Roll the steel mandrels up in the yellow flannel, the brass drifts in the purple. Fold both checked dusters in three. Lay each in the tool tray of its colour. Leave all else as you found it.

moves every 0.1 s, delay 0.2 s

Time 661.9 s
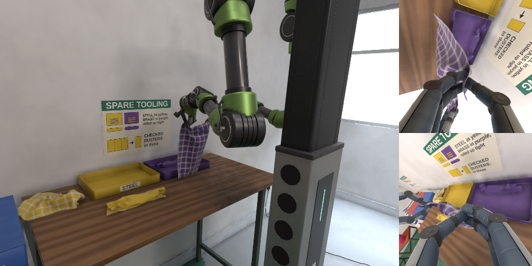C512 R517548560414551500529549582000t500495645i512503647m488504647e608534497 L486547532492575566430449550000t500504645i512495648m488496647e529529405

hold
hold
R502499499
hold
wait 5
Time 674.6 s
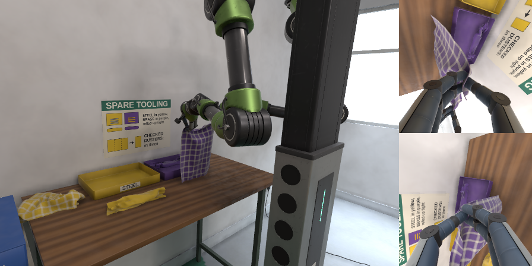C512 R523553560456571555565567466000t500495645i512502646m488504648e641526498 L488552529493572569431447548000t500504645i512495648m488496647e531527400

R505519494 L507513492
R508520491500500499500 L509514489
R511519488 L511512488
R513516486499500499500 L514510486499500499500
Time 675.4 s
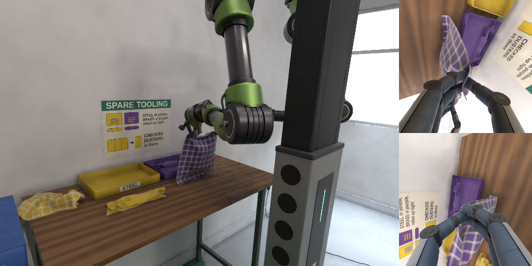C512 R528563554457572554566566464000t500495645i512502646m488504648e648523502 L494559522493573568430447549000t500504645i512495648m488496647e530523391

R525509474497500498500 L518507480498500498500
R523511477497500497500 L517509481498501498500
R520513479497500497500 L516511482498501499500
R518515480497500497500 L516513482498500498500
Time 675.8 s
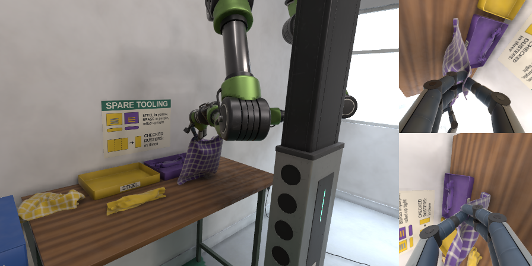C512 R536566545458575551568563462000t500495645i512502646m488504648e656518511 L500561516495574567429450550000t500504645i512495648m488496647e525519384

R518517481498500497500 L516515483497500498500
R517517481498500497500 L517517482497500496500
R517518482497500496500 L518519481496500496500
R517519482496500496500 L519521479496500495500
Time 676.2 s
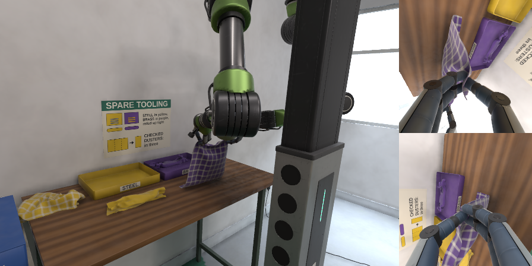C512 R542571539460578549570560461000t500495645i512502646m488504648e657516524 L505566510497576565428453552000t500504645i512495648m488496647e518516380

R516520483496500496500 L520522479495500496500
R516520483496500496500 L519522480495500496500
R515520483496500495500 L518523480495500496500
R515520483495500495500 L516522481495500496500
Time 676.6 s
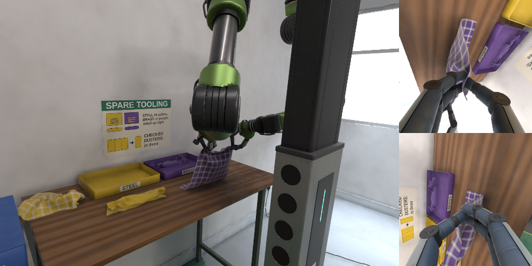C512 R547577533463581546572556459000t500495645i512502646m488504648e654515536 L511573503501579561426459554000t500504645i512495648m488496647e506514378

R515520484495500496500 L516521483496500496500
R514519485496501496500 L514518485496500497500
R512517487497501497500 L512516487497500497500
R509513489497501497500 L509512490497500498500
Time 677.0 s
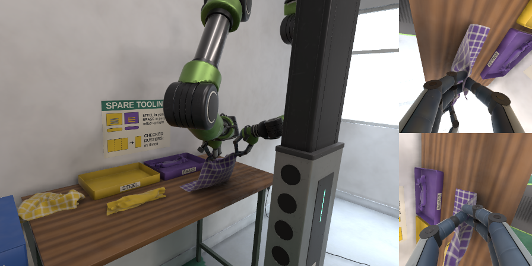C512 R552583528467585542574551456000t500495645i512502646m488504648e648515546 L516579497504582557425465555000t500504645i512495648m488496647e494513381

R507509493 L507509493
R505505495
L503502498499500499500
R502501499500500499500
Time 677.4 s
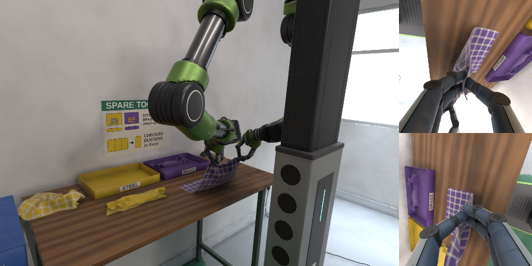C512 R554587525469586540575548454000t500495645i512502646m488504648e643516550 L519583495505583555424467556000t500504645i512495648m488496647e487513385

R501500500
hold
hold
hold
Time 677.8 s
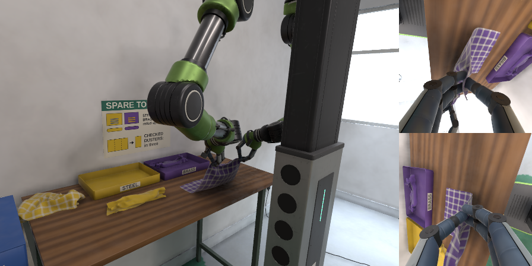C512 R555587525470587540575547454000t500495645i512502646m488504648e643516550 L519583495506583555424468556000t500504645i512495648m488496647e488513385

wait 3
R502500497499500499500 L502499495499500499500
R505500494498500498500 L505499489497500497500
R509499489496500497500 L508499483495500496500
R512499485495500495500 L509500479494500495500
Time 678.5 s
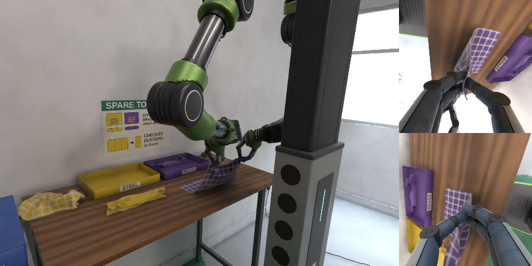C512 R555587524470587539576546454000t500495645i512502646m488504648e642516550 L520583493507584554423470557000t500504645i512495648m488496647e486512385

R513499483494500495500 L510500478494501495500
R513499483494500494500 L510499479494501495500
R513499484495500495500 L509499482495500495500
R512498485495500495500 L508499486496500496500
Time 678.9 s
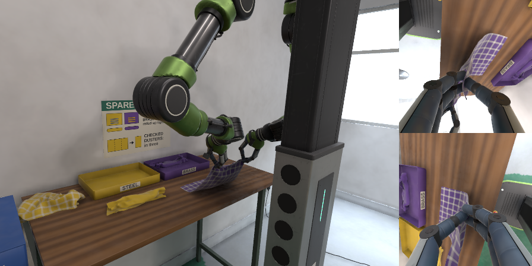C512 R559587519475591534578540452000t500495645i512502646m488504648e637516556 L522583487512587549422477559000t500504645i512495648m488496647e476509388

R510498488 L506499490497500497500
R507498492497500497500 L505499493
R505499495
hold
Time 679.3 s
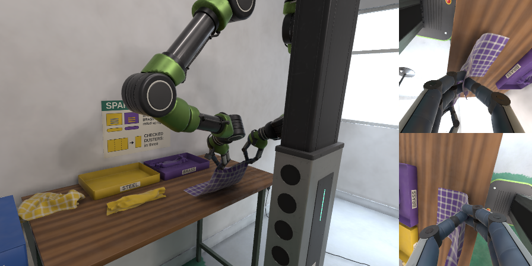C512 R562587515478593530579534450000t500495645i512502646m488504648e633516559 L524583483515588545421483559000t500504645i512494648m488496647e470508393

hold
hold
R500500499
hold
hold
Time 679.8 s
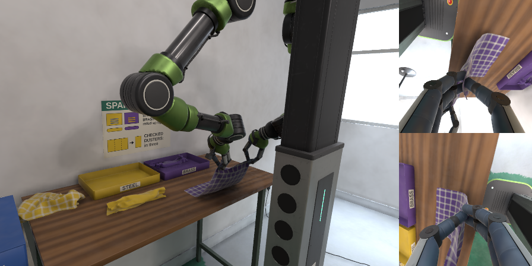C512 R562587515479594529580533450000t500495645i512502646m488504648e632516559 L525583482515588545421483560000t500504645i512494648m488496647e469508394

hold
hold
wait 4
R499498502 L499498501
R496496506501499501500 L496496503500499499500
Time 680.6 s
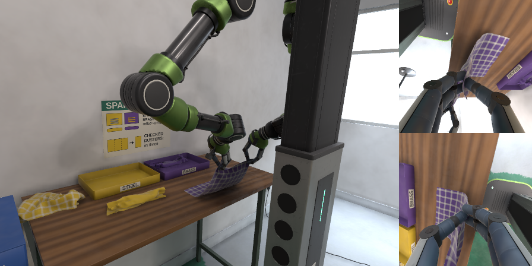C512 R562587515479594529580533450000t500495645i512502646m488504648e632516559 L525583482515588545421483560000t500504645i512495648m488496647e469508394

R492494510 L493494507
R488493513 L490493510
R486493515501500501500 L489493512501499500500
R485494516501501501500 L488493513
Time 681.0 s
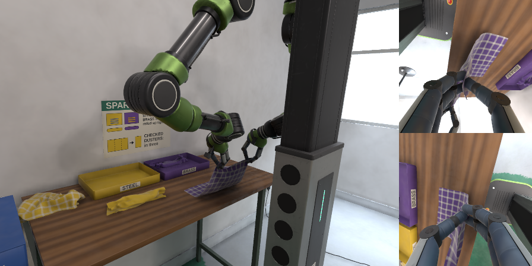C512 R560585517479593529580534451000t500495645i512502646m488504648e638515556 L523581484515588545421484559000t500504645i512494648m488496647e478508385

R485495517 L487495514501501502500
R484497518 L485497515501502503500
R483499518500501501500 L484499516
R483500518 L483500517
